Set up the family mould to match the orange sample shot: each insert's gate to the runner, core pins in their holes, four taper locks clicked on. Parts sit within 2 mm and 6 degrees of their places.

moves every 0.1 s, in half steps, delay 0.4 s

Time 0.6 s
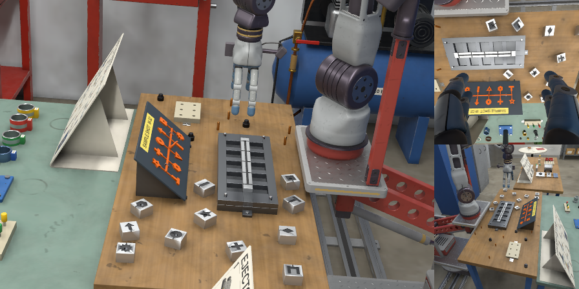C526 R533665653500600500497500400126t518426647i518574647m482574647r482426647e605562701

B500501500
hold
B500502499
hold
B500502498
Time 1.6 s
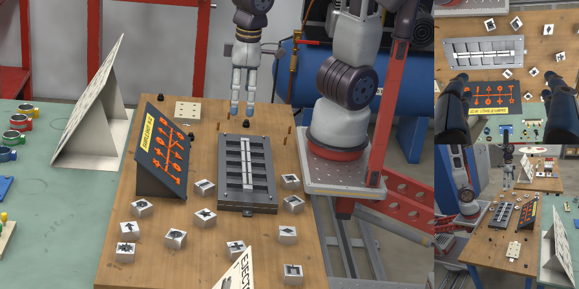C526 R533665652500600500496500400126t518426647i518574647m482574647r482426647e604562700

B500504498
B500504498
B500504498
B499504497
B499505497
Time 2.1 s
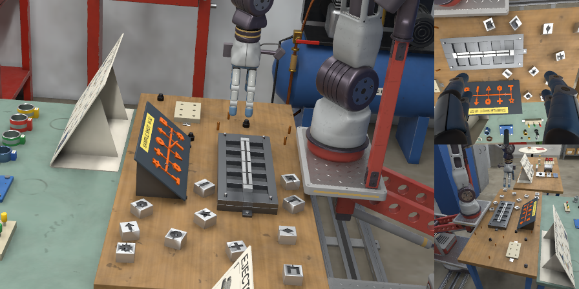C526 R532665652500600500495500400126t518426647i518574647m482574647r482426647e604562699

B500505497
B500505497
B500505497
B500505497
B500505497
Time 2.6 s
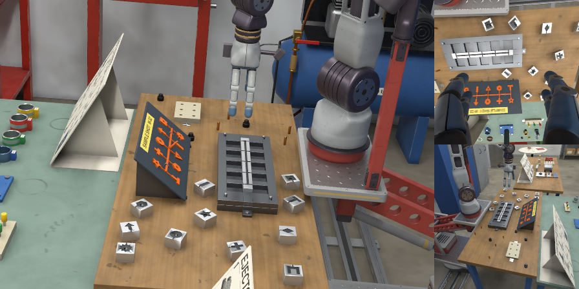C526 R532665651500600500494500400126t518426647i518574647m482574647r482426647e605562697

B500505497
B500505497
B499505497
B499505497
B500505497
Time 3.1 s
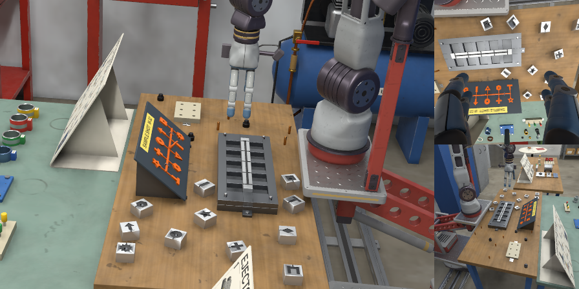C526 R531665650500600500493500400126t518426647i518574647m482574647r482426647e604562695

B500505497
B500505497
B500505497
B500504497
B500504497
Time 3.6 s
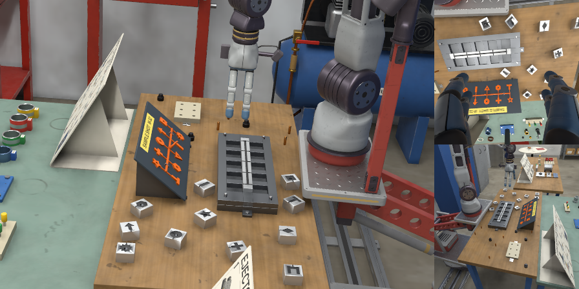C526 R531665649500600500492500400126t518426647i518574647m482574647r482426647e604562693

B499504497
B499504498
B500504498
B500504498
B500503498
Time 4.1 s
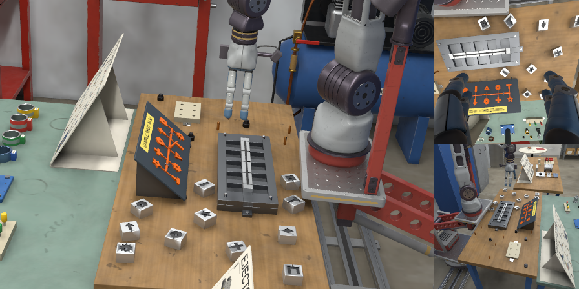C526 R530665648500600500491500400126t518426647i518574647m482574647r482426647e604562692

B500503498
B500503498
hold
B499502499
hold
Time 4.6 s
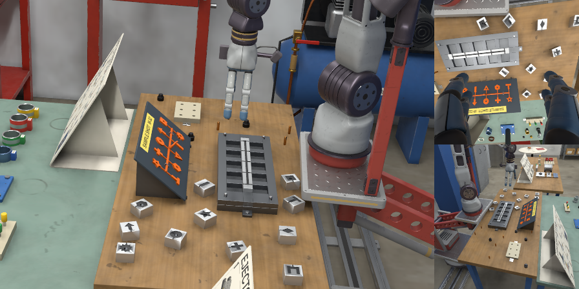C526 R530665647500600500490500400126t518426647i518574647m482574647r482426647e604562690

B500502499
hold
hold
hold
B500501499
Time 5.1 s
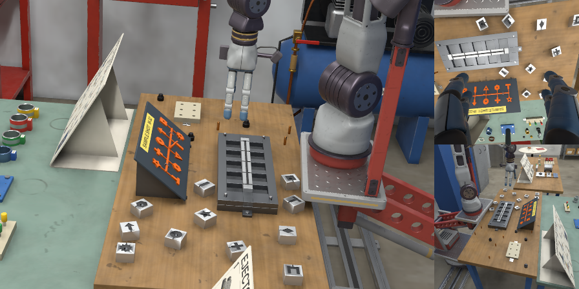C526 R530665647500600500490500401126t518426647i518574647m482574647r482426647e605562689

B500505497
B499510494
B498516490
B498521487
B498527484
B497531481
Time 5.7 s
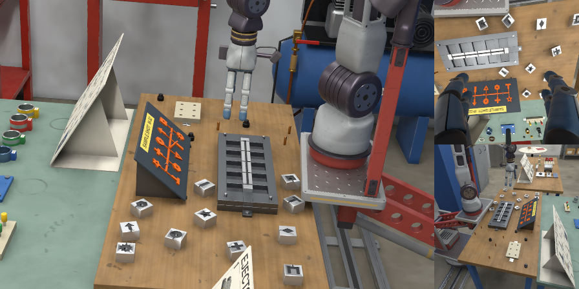C526 R530665647500600500489500401126t518426647i518574647m482574647r482426647e604562689

B495536478
B494541476
B493546473
B491550471
B490553468
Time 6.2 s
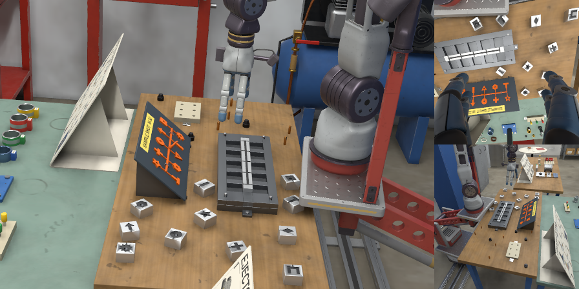C526 R528665642500600500484500401126t518426647i518574647m482574647r482426647e605562680

B488557466
B485560464
B482563463
B480565461
B478567460
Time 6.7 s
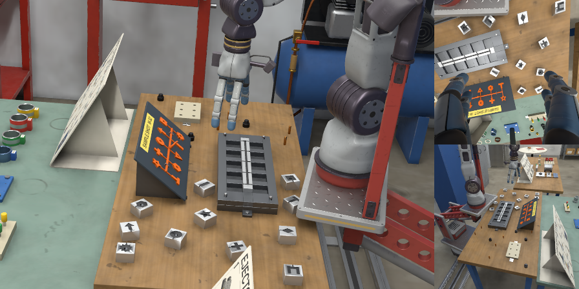C526 R525665632500600500474500403126t518426647i518574647m482574647r482426647e606562663

B475568459
B472569458
B470569458
B468568458
B465566458
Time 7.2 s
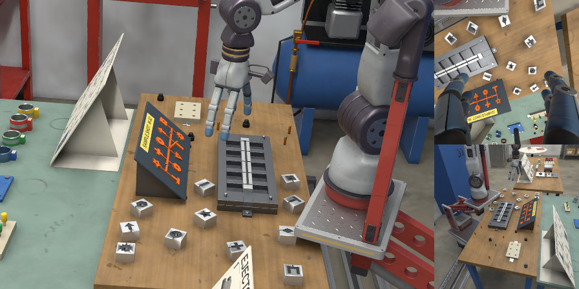C526 R524665619500600500461500408126t518426647i518574647m482574647r482426647e608562637

B463565457
B463563458
B462560459
B461557460
B460554462
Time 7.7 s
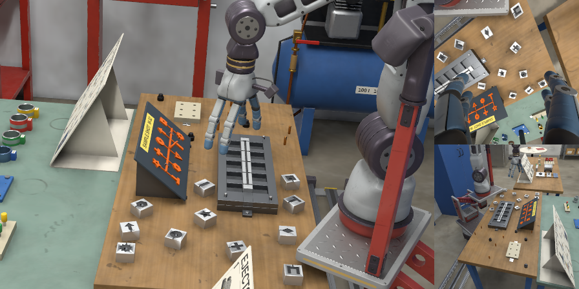C526 R527665602500600500447500415126t518426647i518574647m482574647r482426647e613562607

B460550463
B462546465
B463542467
B464538469
B466535471
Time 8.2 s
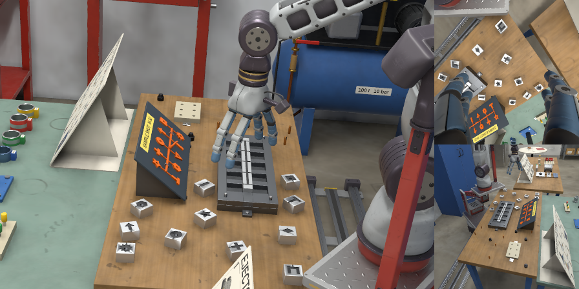C526 R533665586500600500435500424126t518426647i518574647m482574647r482426647e618562578

B469531473
B472527476
B475523479
B478519482
B481516485
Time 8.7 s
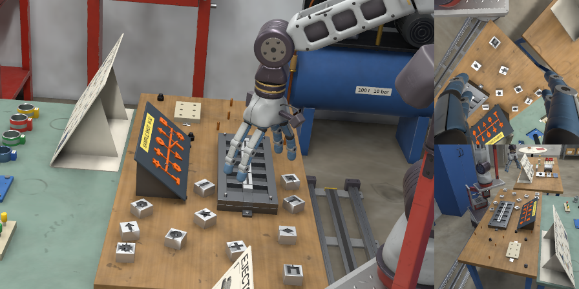C526 R540665573500600500426500433126t518426647i518574647m482574647r482426647e624562555

B485512488
B489509492
B494505495
hold
hold
